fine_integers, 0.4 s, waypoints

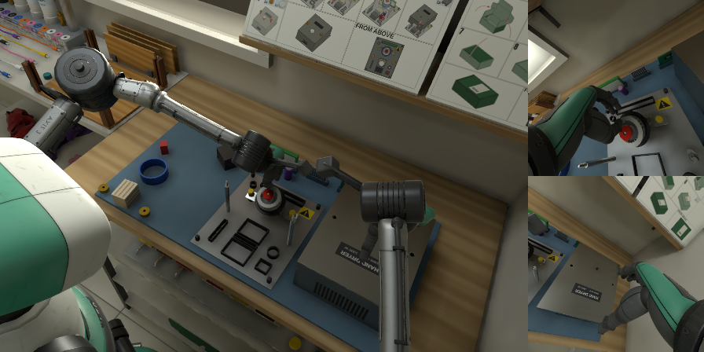R 582 -206 258, 0 -1 -100, 98 19 0, 96, tips 15 -12 123, 21 106 124, 4 106 125, -13 107 122, -28 104 102. L 589 90 107, 0 0 -100, -83 -55 0, 18, tips 15 -39 120, 24 -72 125, 7 -71 125, -10 -41 65, -21 -40 59. Base. Camera 178 -357 811, 44 50 -75, 78 -62 4
58247,-20621,25829,19971,24161,-135,9600,1500,-1208,12305,2110,10569,12423,396,10635,12531,-1254,10673,12161,-2815,10439,10221,58882,9021,10657,27644,-14832,6,1760,1533,-3874,11961,2409,-7155,12519,673,-7114,12509,-961,-4080,6533,-2150,-4015,5863,0,0,0

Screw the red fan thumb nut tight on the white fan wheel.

58134,-20760,25863,19970,24161,-107,9600,1492,-1200,12307,2113,10562,12425,393,10631,12533,-1256,10666,12164,-2816,10434,10224,58399,8540,10474,27619,-14860,-57,5770,1743,200,12350,2418,-7115,12525,588,-7123,12504,-961,-3977,6588,-2135,-3904,5915,-2,-1,0
